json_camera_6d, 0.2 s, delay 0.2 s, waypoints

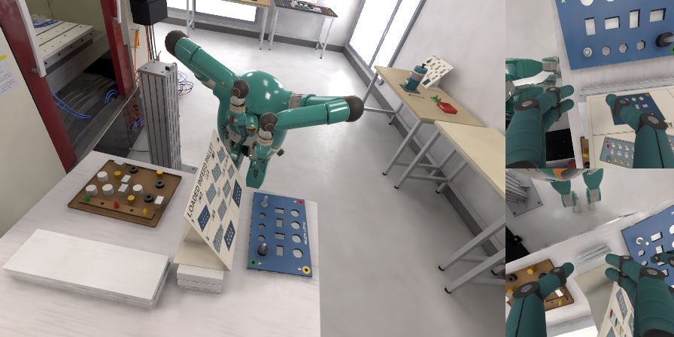R -84 -128 1139, -15 73 67, 88 41 -25, 45, tips 0 -32 145, 12 31 146, -12 30 146. L 22 4 1102, -16 73 67, -26 62 -74, 46, tips 0 32 145, 12 -31 146, -12 -31 146. Base. Camera 969, 15 -73 -67
{"right": {"position": [-0.084, -0.128, 1.139], "rotation": [0.457, -0.548, 0.701, 0.876, 0.413, -0.249], "gripper": 0.045, "thumb": [0.000, -0.032, 0.145], "index": [0.012, 0.031, 0.146], "middle": [-0.012, 0.030, 0.146]}, "left": {"position": [0.022, 0.004, 1.102], "rotation": [0.953, 0.290, -0.088, -0.257, 0.621, -0.740], "gripper": 0.046, "thumb": [0.000, 0.032, 0.145], "index": [0.012, -0.031, 0.146], "middle": [-0.012, -0.031, 0.146]}, "base": [0.000, 0.000, 0.000]}

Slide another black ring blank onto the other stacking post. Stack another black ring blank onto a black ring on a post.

{"right": {"position": [-0.136, -0.201, 1.126], "rotation": [0.451, -0.552, 0.701, 0.879, 0.413, -0.239], "gripper": 0.046, "thumb": [0.000, -0.031, 0.145], "index": [0.012, 0.031, 0.146], "middle": [-0.012, 0.031, 0.146]}, "left": {"position": [0.010, -0.080, 1.140], "rotation": [0.951, 0.295, -0.093, -0.266, 0.625, -0.734], "gripper": 0.047, "thumb": [0.000, 0.032, 0.145], "index": [0.012, -0.031, 0.146], "middle": [-0.012, -0.031, 0.146]}, "base": [0.000, 0.000, 0.000]}
